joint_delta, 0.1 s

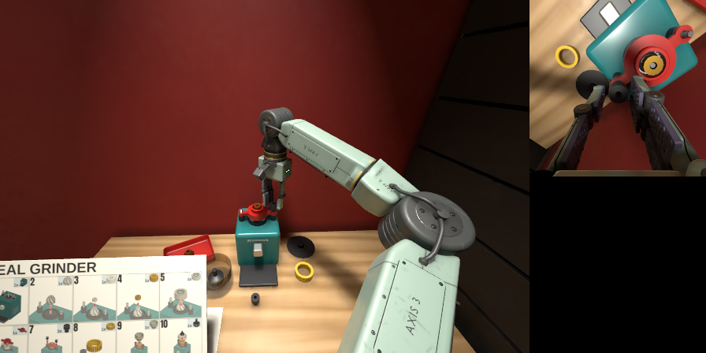R joints 28 108 -74 87 -72 106 -97, 720 165 222, 0 0 -100, 32 95 0, 32. Torso joints 599. Base. Camera 242 30 577, 83 29 -47, 33 -94 0

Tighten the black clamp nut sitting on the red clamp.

R501502497501502498215495 T501
